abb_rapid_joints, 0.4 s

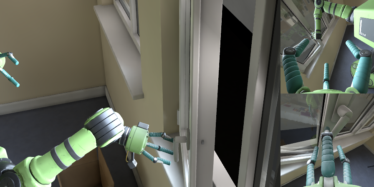R joints -42 139 20 117 -125 101 -86, 476 -484 1293, 25 -93 -26, -63 -36 69, 69. L joints 64 33 -13 104 -52 89 -22, 379 79 1474, -24 -94 -22, -97 24 5, 102. Torso joints 916. Camera -531 -1016 2318, 69 44 -57, 51 -86 -5
T_ROB_R: MoveAbsJ [-41.9,139.3,19.6,116.8,-125.5,100.5,-86.2], vmax, fine, tool0;
T_ROB_R: g_MoveTo 68.9;
T_ROB_L: MoveAbsJ [63.7,32.5,-13.4,104.0,-51.6,88.8,-21.7], vmax, fine, tool0;
T_ROB_L: g_MoveTo 102.0;
Set_torso [916.3];

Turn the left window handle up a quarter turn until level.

T_ROB_R: MoveAbsJ [-42.7,138.4,17.9,114.1,-127.9,97.9,-87.1], vmax, fine, tool0;
T_ROB_L: MoveAbsJ [63.7,32.5,-13.4,103.9,-51.6,88.9,-21.8], vmax, fine, tool0;
